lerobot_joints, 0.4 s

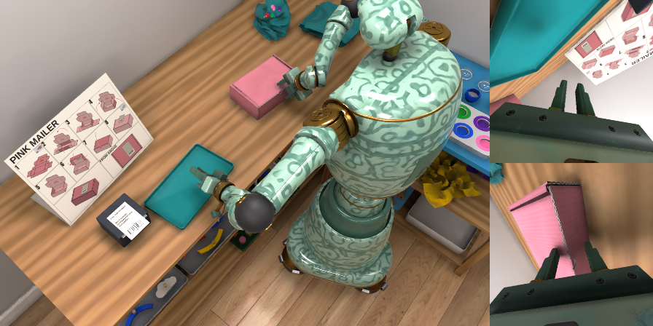R joints 92 12 -117 117 66 -102 62, 439 -23 67, 61 0 -79, -79 1 -61, 49. L joints 65 103 -119 123 -60 -57 115, 368 472 116, 97 0 -26, 20 63 75, 18. Torso joints 300. Base. Camera -287 890 1341, 39 -38 -84, -69 -72 0
{"right_j1.pos": 91.7, "right_j2.pos": 11.7, "right_j3.pos": -117.3, "right_j4.pos": 117.0, "right_j5.pos": 66.4, "right_j6.pos": -102.1, "right_j7.pos": 61.5, "right_grip.pos": 44, "left_j1.pos": 64.7, "left_j2.pos": 102.7, "left_j3.pos": -119.0, "left_j4.pos": 123.3, "left_j5.pos": -60.4, "left_j6.pos": -57.4, "left_j7.pos": 114.6, "left_grip.pos": 16, "t1.pos": 300.4, "forward.pos": 0.0, "left.pos": 0.0, "turn_left.pos": 0.0}

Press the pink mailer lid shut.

{"right_j1.pos": 92.3, "right_j2.pos": 11.7, "right_j3.pos": -117.3, "right_j4.pos": 117.3, "right_j5.pos": 67.0, "right_j6.pos": -101.8, "right_j7.pos": 61.5, "right_grip.pos": 44, "left_j1.pos": 60.2, "left_j2.pos": 108.9, "left_j3.pos": -114.6, "left_j4.pos": 110.8, "left_j5.pos": -77.4, "left_j6.pos": -51.4, "left_j7.pos": 121.4, "left_grip.pos": 16, "t1.pos": 300.1, "forward.pos": 0.1, "left.pos": -0.1, "turn_left.pos": 0.0}
